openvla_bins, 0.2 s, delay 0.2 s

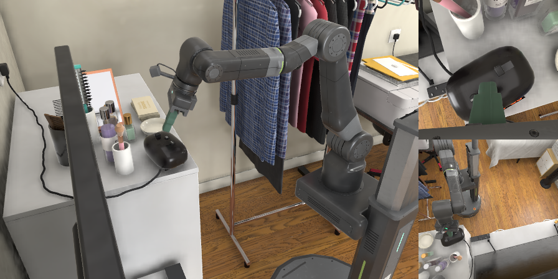R -119 -36 1037, -40 80 44, -15 -54 83, 0. Camera 643, -2 -84 -54

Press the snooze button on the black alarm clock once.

128 133 132 128 128 128 1
